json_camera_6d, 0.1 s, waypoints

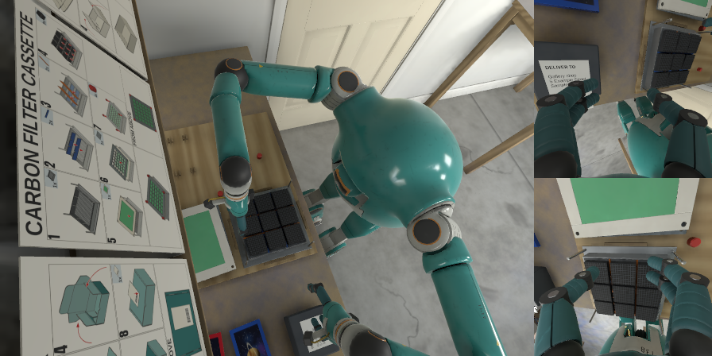R -85 117 914, -6 56 83, -33 -79 51, 67, tips 0 -42 146, 12 42 147, -12 41 147. L 121 314 790, -26 1 96, -22 -97 -5, 67, tips 0 43 145, 12 -42 147, -12 -42 147. Base. Camera 1004, 11 -41 -91
{"right": {"position": [-0.085, 0.117, 0.914], "rotation": [-0.944, 0.237, -0.231, -0.325, -0.794, 0.513], "gripper": 0.067, "thumb": [0.000, -0.042, 0.146], "index": [0.012, 0.042, 0.147], "middle": [-0.012, 0.041, 0.147]}, "left": {"position": [0.121, 0.314, 0.790], "rotation": [-0.939, 0.228, -0.258, -0.223, -0.974, -0.049], "gripper": 0.067, "thumb": [0.000, 0.043, 0.145], "index": [0.012, -0.042, 0.147], "middle": [-0.012, -0.042, 0.147]}, "base": [0.000, 0.000, 0.000]}

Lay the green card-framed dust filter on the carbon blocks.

{"right": {"position": [-0.138, 0.100, 0.914], "rotation": [-0.937, 0.239, -0.254, -0.348, -0.660, 0.665], "gripper": 0.068, "thumb": [0.000, -0.043, 0.146], "index": [0.012, 0.042, 0.147], "middle": [-0.012, 0.041, 0.147]}, "left": {"position": [0.048, 0.302, 0.802], "rotation": [-0.937, 0.233, -0.259, -0.218, -0.972, -0.086], "gripper": 0.067, "thumb": [0.000, 0.042, 0.146], "index": [0.012, -0.042, 0.147], "middle": [-0.012, -0.042, 0.147]}, "base": [-0.001, 0.000, 0.000]}
